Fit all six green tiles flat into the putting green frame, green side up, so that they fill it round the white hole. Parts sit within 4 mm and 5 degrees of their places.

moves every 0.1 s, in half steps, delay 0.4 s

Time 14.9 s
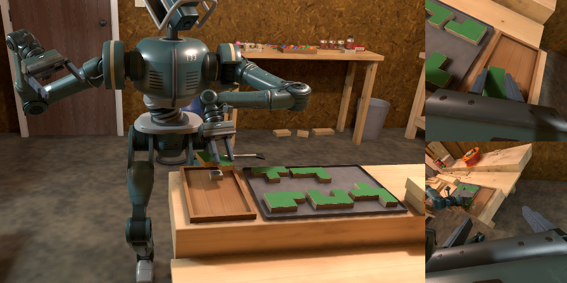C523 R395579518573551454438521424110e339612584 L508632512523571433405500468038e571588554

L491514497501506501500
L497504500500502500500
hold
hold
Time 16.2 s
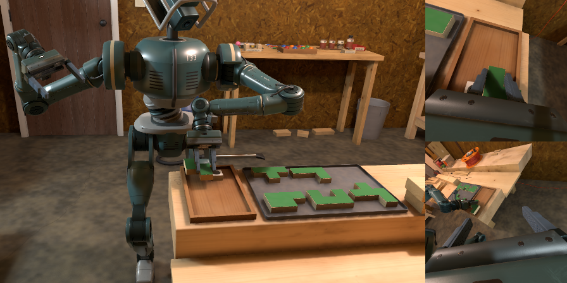C523 R395579518573551454438521424110e339612584 L498640510511570430401499484038e567591552

L503512500
L499512501
L499510501
L499508501
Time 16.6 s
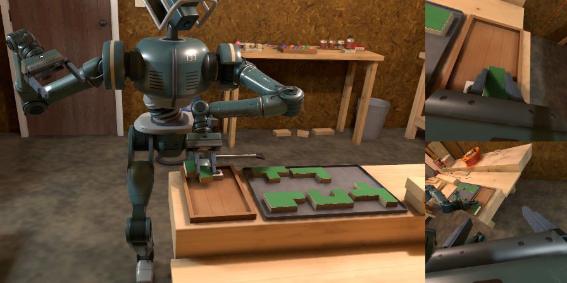C523 R395579518573551454438521424110e339612584 L499642510511571430401499484038e568592552

L499508501
hold
hold
hold
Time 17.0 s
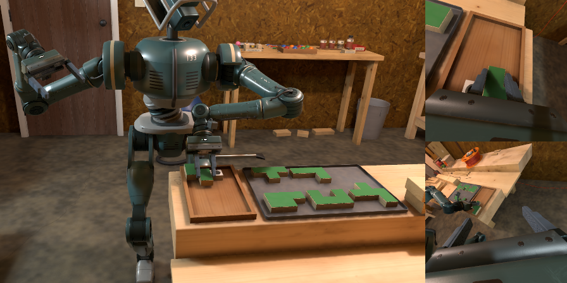C523 R395579518573551454438521424110e339612584 L499644510511570430401499484038e567594552

L500500500500500500510
L500500500500500500509
hold
hold
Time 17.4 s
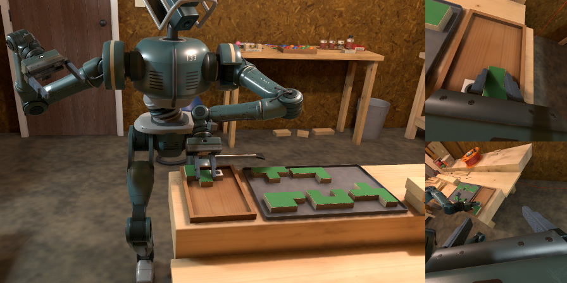C523 R395579518573551454438521424110e339612584 L498645510511570430401499484038e567594552

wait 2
L500488500500500500503
L503474500
L510460498500494500500
L523454497500486500500e507470498
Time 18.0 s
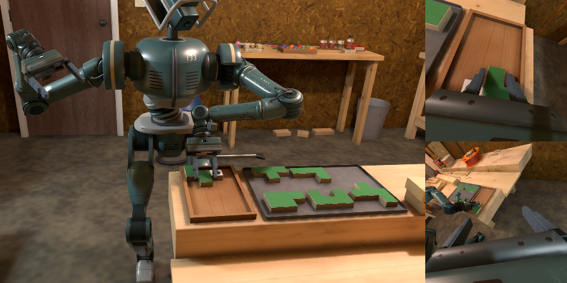C523 R395579518573551454438521424110e339612584 L498645510511570430401499484047e567594552

L545456494499478499500
L569464492499468499500
L592480492499464499500
L606492489499464499500
